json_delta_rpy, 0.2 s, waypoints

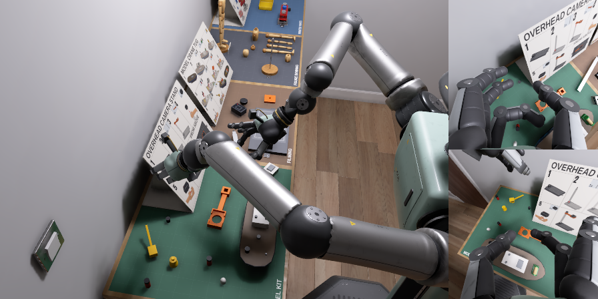R 573 -96 326, 65 30 -70, 42 -91 0, 24, tips 0 -22 144, 23 99 132, 0 20 146, -23 102 129. L 774 -7 300, 48 -39 -79, -63 -77 0, 33, tips 0 26 145, 23 -35 146, 0 -24 147, -23 22 98. Base. Camera 491 733 1188, 11 -69 -72, -98 -17 1

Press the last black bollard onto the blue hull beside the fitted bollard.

{"right": {"position": {"x": 0.4, "y": 0.7, "z": 0.8}, "thumb": {"thumb_x": 0.0, "thumb_y": -0.4, "thumb_z": 0.4}, "index": {"index_x": 0.0, "index_y": 3.4, "index_z": -3.3}, "middle": {"middle_x": 0.0, "middle_y": 0.1, "middle_z": -0.1}, "ring": {"ring_x": 0.0, "ring_y": -0.6, "ring_z": 0.7}}, "left": {"position": {"x": 31.3, "y": -4.6, "z": -110.0}, "rotation": {"roll": -0.8, "pitch": -1.5, "yaw": -1.7}, "thumb": {"thumb_x": 0.0, "thumb_y": 0.7, "thumb_z": 0.4}, "index": {"index_x": 0.0, "index_y": -0.5, "index_z": 0.1}, "middle": {"middle_x": 0.0, "middle_y": 0.3, "middle_z": -0.1}, "ring": {"ring_x": 0.0, "ring_y": 0.0, "ring_z": -0.2}}, "base": {"forward": -0.1, "left": 0.3, "turn_left": 0.0}}
